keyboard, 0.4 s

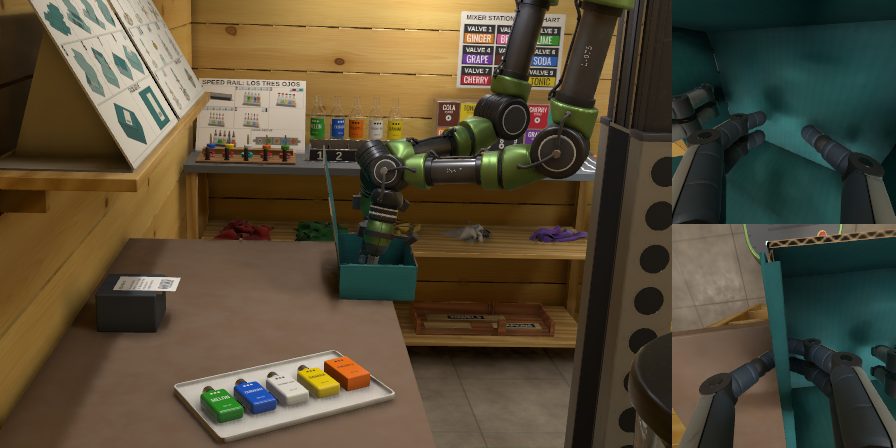R 99 589 1905, 1 100 -4, 2 -4 -100, 3, tips 0 -11 142, 12 9 144, -12 9 143. L 85 591 1774, -16 87 47, -7 46 -88, 39, tips 0 28 145, 12 -28 147, -12 -28 147. Base. Camera 1422, 1 27 96, 100 -3 0

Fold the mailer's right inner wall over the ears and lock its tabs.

R> a1 r5 k10 x3 thumb 0 2 0 index 0 -2 -2 middle 0 -3 -1 L> z30
